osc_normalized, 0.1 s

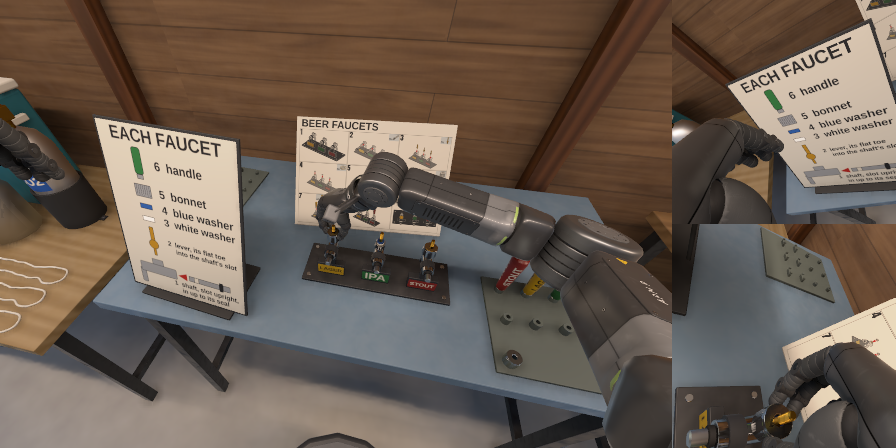R 522 -85 128, -1 0 -100, 83 56 -1, 20, tips 14 29 124, 24 66 125, 6 63 124, -10 40 58, -21 41 52. L 341 269 423, 0 0 -100, -100 0 0, 96, tips 15 12 123, 21 -106 124, 4 -106 125, -13 -107 122, -28 -104 102. Base. Head -9 45. Camera 71 -13 619, 69 -11 -71, -16 -99 0

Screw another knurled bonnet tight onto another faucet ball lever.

[0.000, 0.000, 0.000, 0.003, -0.002, -0.324, 0.89, 0.000, -0.008, 0.003, -0.001, 0.006, 0.000, 0.000, 0.010, 0.007, 0.000, 0.000, 0.000, 0.000, 0.000, 0.000, 0.000, 0.000, 0.000, 0.000, 0.000, 0.000, -1.00, 0.000, 0.000, 0.000, 0.000, 0.000, 0.000, 0.000, 0.000, 0.000, 0.000, 0.000, 0.000, 0.000, 0.000, 0.000, 0.000, 0.000, 0.000, 0.000, 0.000]
